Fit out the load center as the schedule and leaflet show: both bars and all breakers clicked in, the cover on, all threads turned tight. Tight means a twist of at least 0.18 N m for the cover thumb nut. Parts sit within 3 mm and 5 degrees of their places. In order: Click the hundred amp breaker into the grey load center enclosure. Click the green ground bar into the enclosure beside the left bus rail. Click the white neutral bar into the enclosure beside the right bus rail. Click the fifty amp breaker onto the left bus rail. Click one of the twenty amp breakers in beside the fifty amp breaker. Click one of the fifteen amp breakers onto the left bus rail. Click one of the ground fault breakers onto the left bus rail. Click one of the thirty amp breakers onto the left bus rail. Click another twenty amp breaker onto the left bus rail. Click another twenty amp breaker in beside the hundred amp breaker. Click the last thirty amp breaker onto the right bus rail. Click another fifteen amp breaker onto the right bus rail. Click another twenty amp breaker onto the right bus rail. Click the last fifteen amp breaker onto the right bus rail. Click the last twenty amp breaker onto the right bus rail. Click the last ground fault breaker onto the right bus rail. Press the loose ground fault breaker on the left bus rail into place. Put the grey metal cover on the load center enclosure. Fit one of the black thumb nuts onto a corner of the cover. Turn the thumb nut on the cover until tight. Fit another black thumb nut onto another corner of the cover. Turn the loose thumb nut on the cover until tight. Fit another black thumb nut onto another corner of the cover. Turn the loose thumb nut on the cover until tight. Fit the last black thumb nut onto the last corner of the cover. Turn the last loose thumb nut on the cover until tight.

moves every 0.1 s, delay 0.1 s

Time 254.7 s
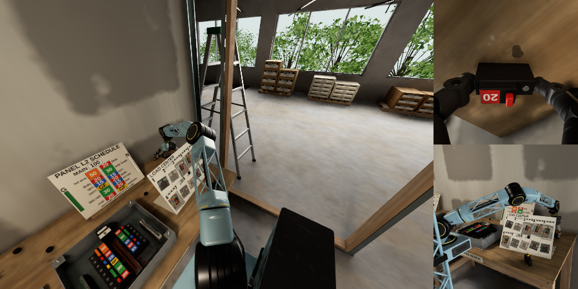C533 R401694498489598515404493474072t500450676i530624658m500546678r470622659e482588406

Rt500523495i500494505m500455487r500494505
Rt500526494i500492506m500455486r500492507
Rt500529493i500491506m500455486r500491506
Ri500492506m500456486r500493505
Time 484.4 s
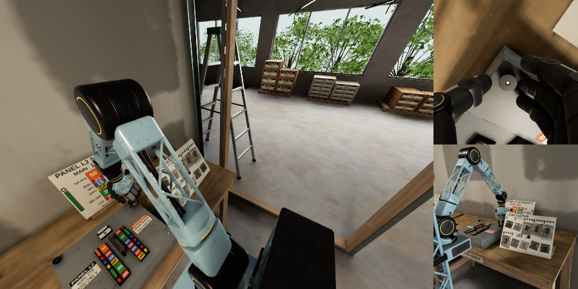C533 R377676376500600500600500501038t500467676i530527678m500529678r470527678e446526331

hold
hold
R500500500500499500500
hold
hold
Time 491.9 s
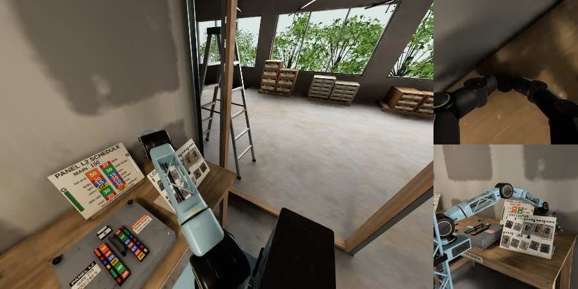C533 R365699500487591540595500531018t500477675i530618662m500518677r470615665e435588386

Rr500505496
Rr500505496
Rr500505496
Rr500506495
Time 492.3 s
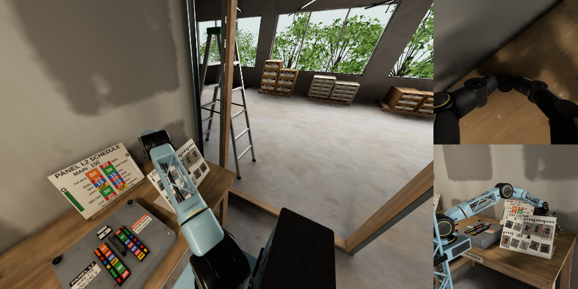C533 R365699500487591540595500531019t500477675i530626656m500519677r470618663e435588386

Rr500507494
Rt500508497
hold
hold
hold
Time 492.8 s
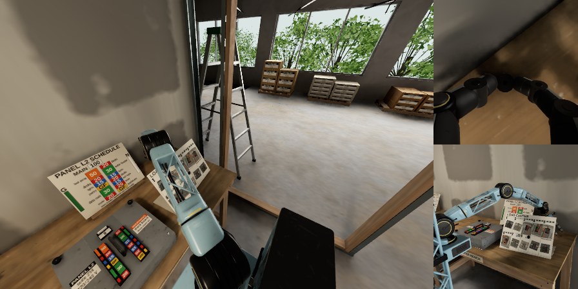C533 R365699500487591540595500531019t500477675i530626656m500519677r470625657e435588386

R504493491
R509486481
R516485467
R520492457e507452478
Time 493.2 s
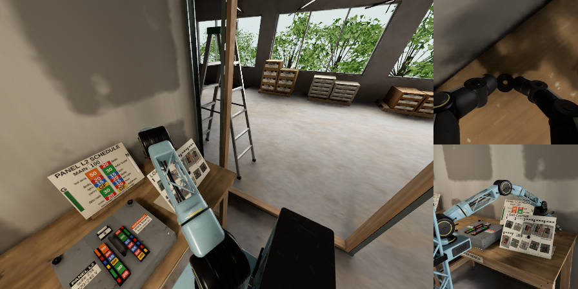C533 R368696495487590541595500531019t500477675i530626656m500519677r470625657e436582383

R524498449e507452474
R526497446e506454471
R523500452e504464474
R516504466
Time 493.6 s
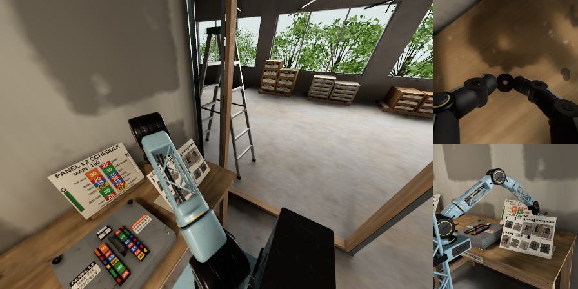C533 R377694474486590541595501531019t500477675i530626656m500519677r470625657e438562373

R509509482
R503510493
R501511498
R500511501
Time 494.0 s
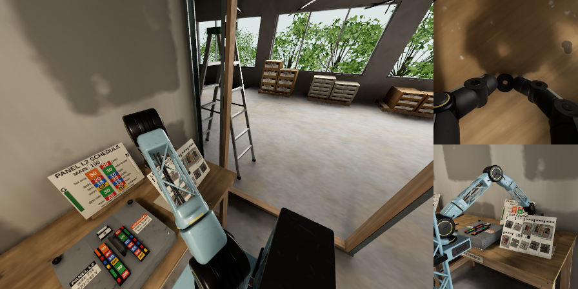C533 R381697467487590541595500531019t500477675i530626656m500519677r470625657e438557368

R500507501
hold
Rr500502498
hold
Rm500488496r500502498
R500502500t500503499m500494498r500501499
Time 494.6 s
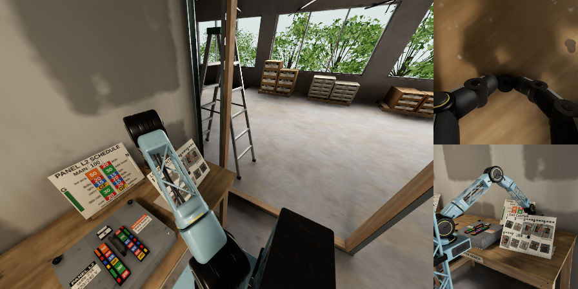C533 R381699467486590540595501531019t500477675i530626656m500519677r470625657e437558369

R500500500t500499500m500499500r500500501
Rm500501500
Rt500499500
Rt500499500m500501500r500501499
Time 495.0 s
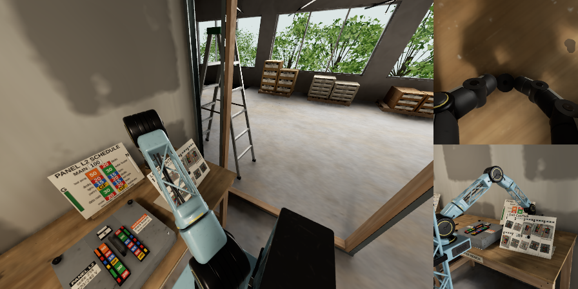C533 R381699467487591540595500531022t500476675i530626656m500521678r470624657e437558369

Rt500498500m500501500
Rt500494500m500506500
Rt500489501i500499501m500512500
Rt500487501m500513500
